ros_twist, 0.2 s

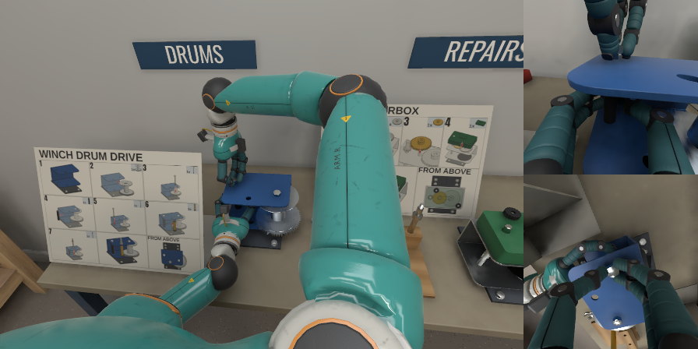R 561 -135 143, -1 0 -100, 85 -52 -1, 5, tips 0 -12 144, 12 11 146, -12 10 146. L 561 -136 74, 98 -17 -5, -17 -99 1, 13, tips 0 16 145, 12 -13 147, -12 -14 146. Base. Camera -11 -182 648, 75 -4 -66, -10 -99 -6

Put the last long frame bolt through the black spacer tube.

right_twist: {linear: {x: 0.001, y: 0.002, z: 0.000}, angular: {x: 0.00, y: -0.01, z: -1.94}}
right_gripper: {position: 0.000}
right_thumb: {thumb_x: 0.000, thumb_y: -0.015, thumb_z: 0.005}
right_index: {index_x: 0.000, index_y: 0.010, index_z: 0.005}
right_middle: {middle_x: 0.000, middle_y: 0.010, middle_z: 0.005}
left_twist: {linear: {x: 0.000, y: 0.000, z: 0.000}, angular: {x: 0.00, y: 0.00, z: 0.00}}
left_gripper: {position: 0.013}
left_thumb: {thumb_x: 0.000, thumb_y: 0.052, thumb_z: 0.016}
left_index: {index_x: 0.000, index_y: -0.055, index_z: 0.015}
left_middle: {middle_x: 0.000, middle_y: -0.040, middle_z: 0.010}
cmd_vel: {linear: {x: 0.000, y: 0.000}, angular: {z: 0.00}}
